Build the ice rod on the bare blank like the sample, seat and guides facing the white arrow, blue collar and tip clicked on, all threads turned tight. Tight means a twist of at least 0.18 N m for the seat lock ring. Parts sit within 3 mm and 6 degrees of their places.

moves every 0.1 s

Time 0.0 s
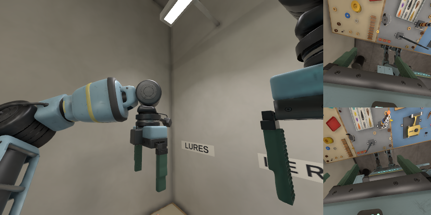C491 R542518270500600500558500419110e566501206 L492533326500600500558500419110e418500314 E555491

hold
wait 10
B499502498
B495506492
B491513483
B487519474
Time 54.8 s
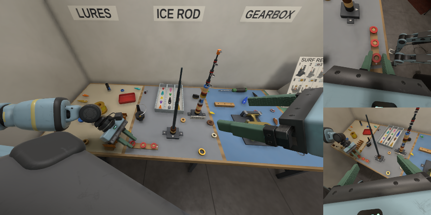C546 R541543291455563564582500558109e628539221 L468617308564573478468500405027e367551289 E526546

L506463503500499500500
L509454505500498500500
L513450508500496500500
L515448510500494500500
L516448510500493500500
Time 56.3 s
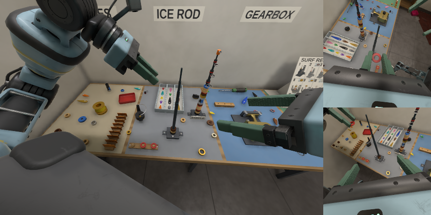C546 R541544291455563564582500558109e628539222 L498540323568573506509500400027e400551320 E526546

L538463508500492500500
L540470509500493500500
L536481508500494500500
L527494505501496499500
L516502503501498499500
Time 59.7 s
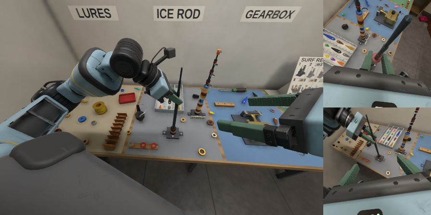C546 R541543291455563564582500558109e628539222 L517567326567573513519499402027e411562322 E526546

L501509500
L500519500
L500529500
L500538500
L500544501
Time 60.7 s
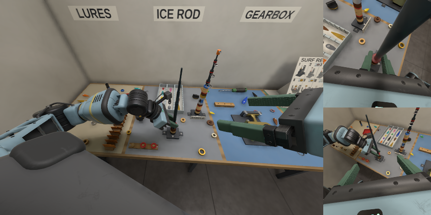C546 R541544291455563564582500558109e628539222 L517606326568573512519499402027e404578313 E526546

L499526501e498509494
L500515501500499500500
L499508501
hold
hold
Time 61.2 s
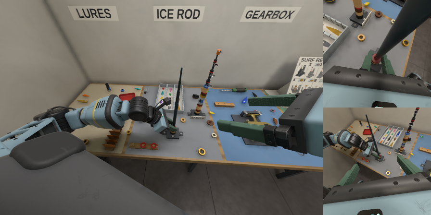C546 R541543291455563564582500558109e628539222 L517612326568572513519499402027e403581311 E526546

L499501500500500501516
hold
hold
hold
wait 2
L497499500
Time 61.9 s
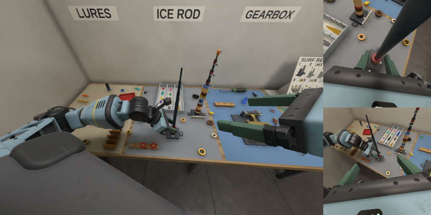C546 R541543291455563564582500558109e628539222 L516612326567573513519499402043e404581311 E526546

L489498498
L479496496501500500500
L470495494
L462494495500502501500
L454493498499504502500
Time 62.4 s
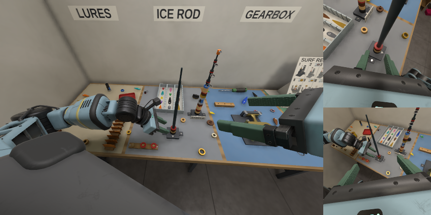C546 R541543291455563564582500558109e628539222 L504609324567573513518500402043e391574307 E526546

L448493498499505503504
L446493497499506504500
L446495495499506504500
L445496493500506504500
L445497491500505504500
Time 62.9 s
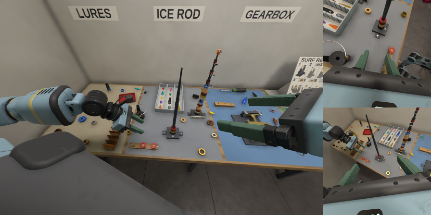C546 R541543291455563564582500558109e628539221 L478606322563577506510500400047e369551293 E526546

L445498490499503504500
L445499490499502504500
L445500490500501504500e488453462
L446501491500501503500e491463462
L446502491500501502500e494471463
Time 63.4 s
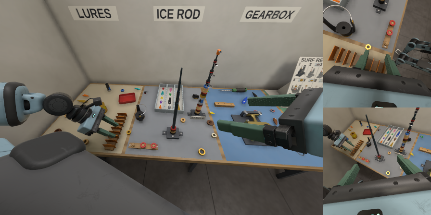C546 R541544291455563564582500558109e628539221 L448606317558582503505500400047e360524273 E526546

L445503492500500502500
L445504493
L446505494499500502500
L448506495
L453508496500500501500
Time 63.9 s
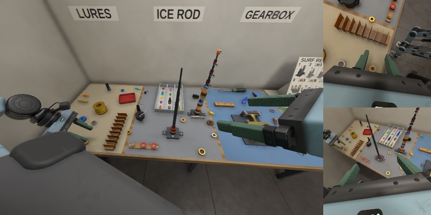C546 R541544291455563564582500558109e628539221 L416608313555583503506500400047e358517256 E526546

L461509497
L474509498500500501500
L487508500
L495506500
hold
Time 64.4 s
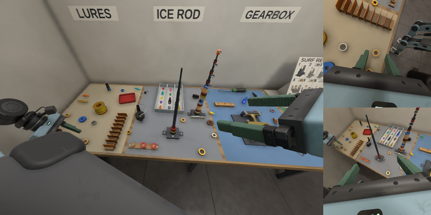C546 R541544291455563564582500558109e628539221 L404612312554584503506500400047e357518252 E526546

L500501500
hold
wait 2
L502502500500500498500
L503505501500500495500
L505511501501500492500
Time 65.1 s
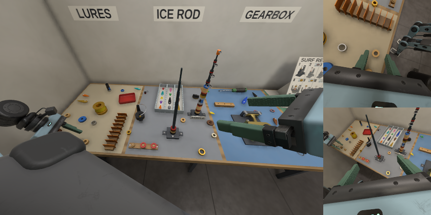C546 R541544291455563564582500558109e628539222 L404613312557582503506500400047e357520252 E526546

L507516501501500490500
L508519501501500491500
L508519501501500493500
L505514501
L502508500500500499500
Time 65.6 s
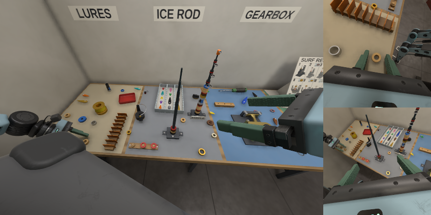C546 R541544291455563564582500558109e628539221 L408622312568574504506500400047e356529256 E526546

L501504500
hold
hold
L500500500500500500478
hold
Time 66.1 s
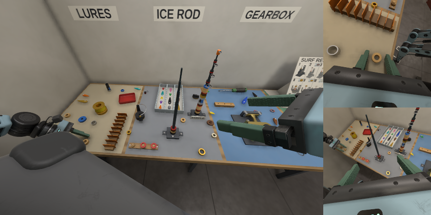C546 R541544291455563564582500558109e628539221 L408623313568573504506500400038e355530257 E526546

hold
hold
L500499500500500500496
hold
L499499500
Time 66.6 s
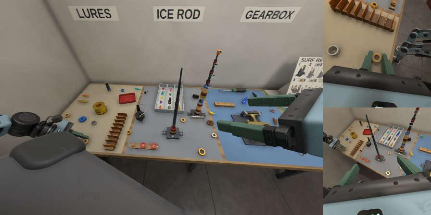C546 R541544291455563564582500558109e628539222 L408623313568573504506500400027e355530257 E526546

L500493500
L501483500
L508470499
L516459499500501500500
L525455501500502500500
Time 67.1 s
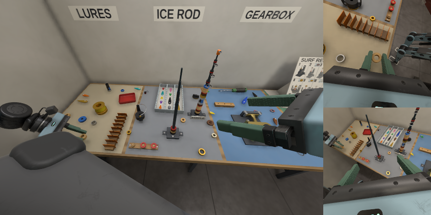C546 R541544291455563564582500558109e628539222 L413609313567574504505501400027e356524252 E526546

L531456502499503499500
L535457505499504499500
L537460506500504500500
L539461508500503500500
L540462509500503499500
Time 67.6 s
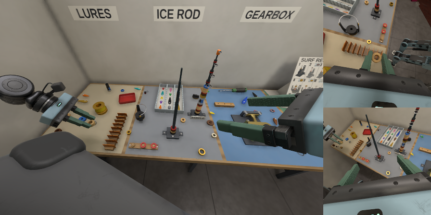C546 R541544291455563564582500558109e628539222 L430588316567574500500500400027e357519254 E526546

L540463510
L540465511500502499500
L541466511
L542465512
L543466512500500500500
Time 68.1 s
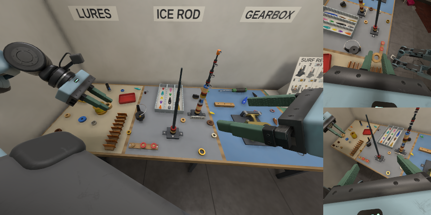C546 R541544291455563564582500558109e628539222 L455567322568573498497500400027e359524270 E526546

L543467511500499500500
L540469510500498500500
L537471510500497500500
L539471509500496499500e545544559
L543469508500495499500e552527556
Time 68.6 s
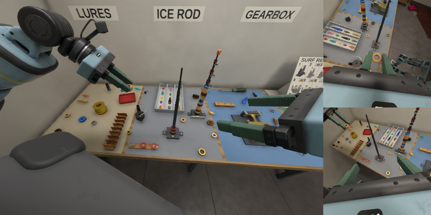C546 R541543291455563564582500558109e628539221 L476551328568573501501500400027e374548300 E526546

L546468506501494500500e556510551
L547469504501492500500
L547469503500491500500
L547470501500490500500
L546473497500489500500
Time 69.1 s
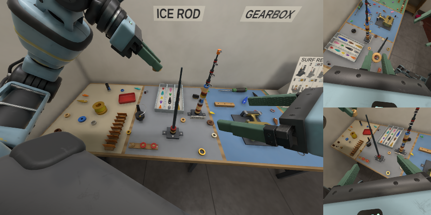C546 R541543291455563564582500558109e628539222 L501534329567574512517500401027e405546322 E526546

L545476495500488499500
L538483494500489499500
L528493494500491500500
L516500496500495500500
L506504499
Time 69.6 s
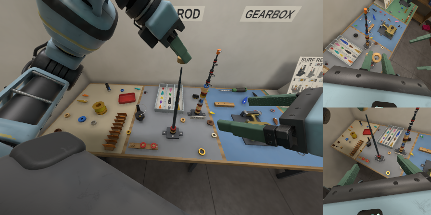C546 R541543291455563564582500558109e628539222 L517529327564574522532500405027e424538328 E526546

L500505500500500499500
hold
hold
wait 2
L501501500
L501503500
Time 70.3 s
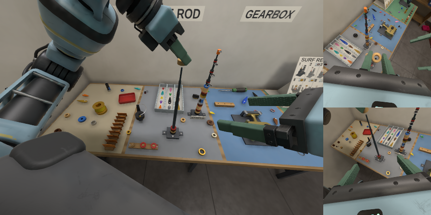C546 R541543291455563564582500558109e628539222 L517530327565573522532500405027e424539328 E526546

L501506500
L500510500
L499519500
L499529500
L500539501
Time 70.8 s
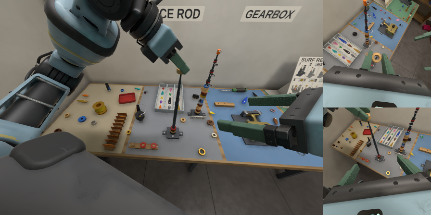C546 R541543291455563564582500558109e628539222 L517538327565573522532500405027e421544327 E526546

L500545500
L500545500e485523494
L500541500e486520493
L500534500e490516494
L500525500
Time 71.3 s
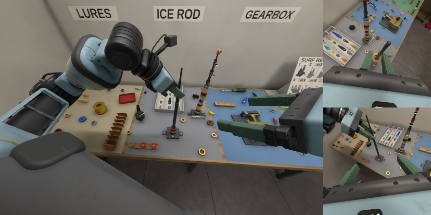C546 R541543291455563564582500558109e628539222 L517559327565573522532500405027e414556324 E526546

L500515500
L500507500
L500503500
hold
hold
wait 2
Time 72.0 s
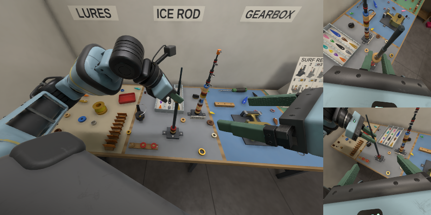C546 R541543291455563564582500558109e628539222 L517565327565573522532500405027e413558324 E526546

L500501499500500501500
L500503499
L500506499
L499510500
L499518500
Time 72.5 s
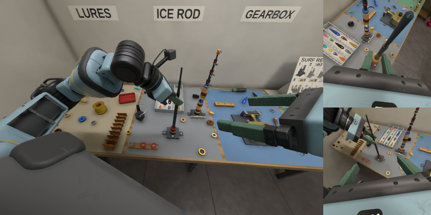C546 R541543291455563564582500558109e628539222 L516568326564574522532500405027e412559323 E526546

L500527500
L500536501
L500544501
L500547500
L500547500
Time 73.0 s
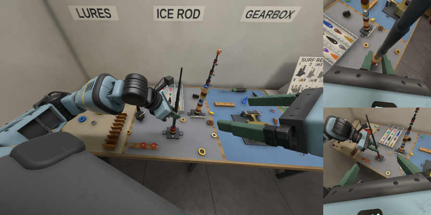C546 R541543291455563564582500558109e628539222 L517590326564574521532500405027e408569319 E526546

L500546500
L499543500500499500500e493515490
L499535500
L500524500
L500515500
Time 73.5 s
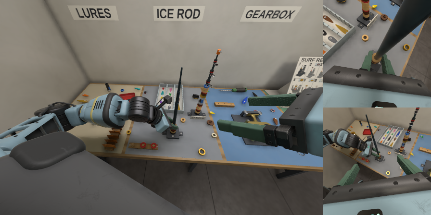C546 R541543291455563564582500558109e628539222 L516608326564574522532500405027e405577314 E526546

L500508500
hold
hold
L500501500500500500515
hold
hold
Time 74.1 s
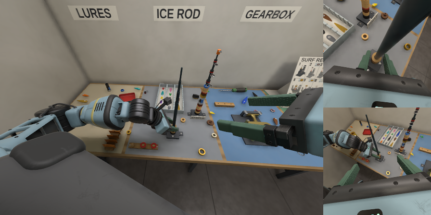C546 R541543291455563564582500558109e628539222 L516610326564574522532500405042e405578313 E526546

hold
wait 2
L499500500
L493499498
L486497495
L477495492
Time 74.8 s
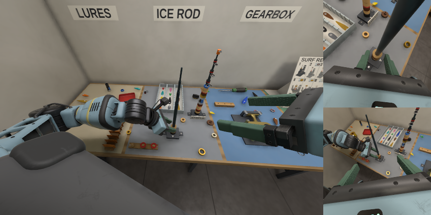C546 R541543291455563564582500558109e628539222 L512609325564574522532500405042e402577312 E526546

L468494491499501501500
L459493496499503502500
L453492501499505503504
L450493505499506504500
L448494506498506505500
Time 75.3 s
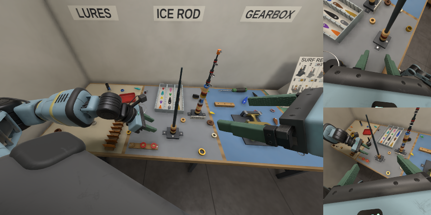C546 R541543291455563564582500558109e628539221 L488605324561577516525500403046e381563303 E526546

L447494505498505504500
L446495503499504503500
L446497501499503503500
L447498499499502503500
L447499498
